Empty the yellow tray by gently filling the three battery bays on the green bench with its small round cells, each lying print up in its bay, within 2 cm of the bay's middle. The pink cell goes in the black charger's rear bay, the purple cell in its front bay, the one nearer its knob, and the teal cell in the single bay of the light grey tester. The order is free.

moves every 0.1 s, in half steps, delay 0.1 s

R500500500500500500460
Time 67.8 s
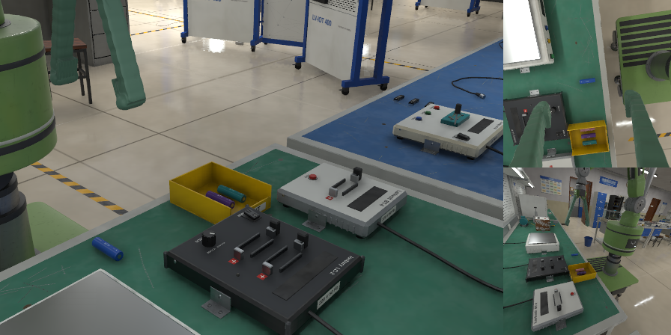C526 R446559436500600500424500565140e392415488

R508506508500500500460
R522514521500500500460
R541526538
R558540554
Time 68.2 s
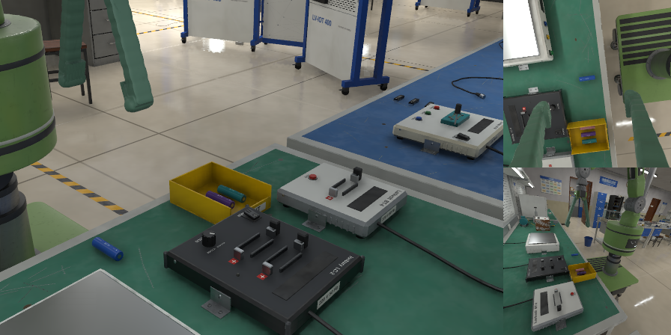C526 R449562439500600500424500565138e394415488

R566552562500498498460
R569562565500498498460
R567570564500500498460
R564576562
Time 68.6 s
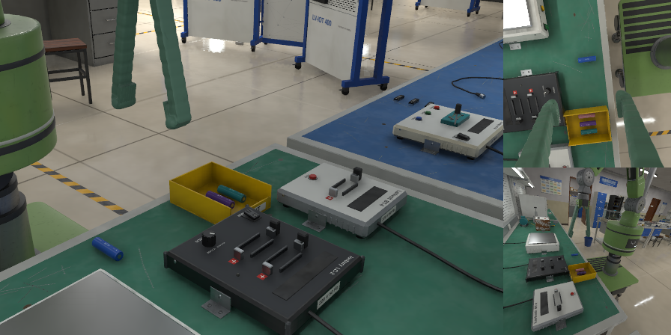C526 R464574453499600499423499564105e406421489

R559582556
R556588552
R548592544
R539594535
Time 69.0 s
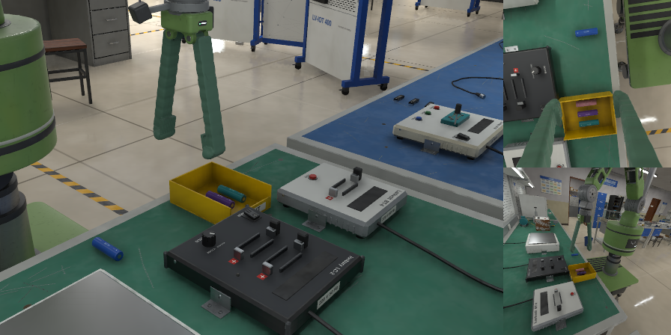C526 R477593465499600499423499564098e423432490

R529580527
R519560517501498496500
R508536510
hold
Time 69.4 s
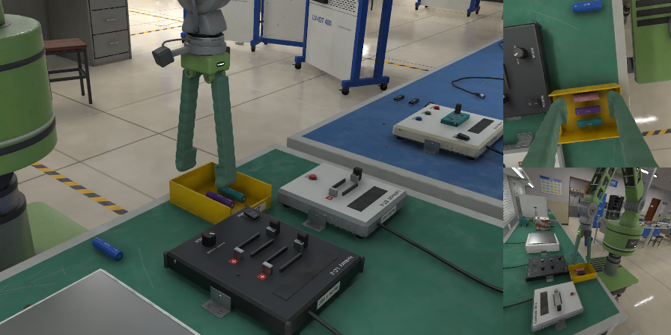C526 R482609470499600500423499564078e435444490

hold
hold
hold
R506520501500502500500
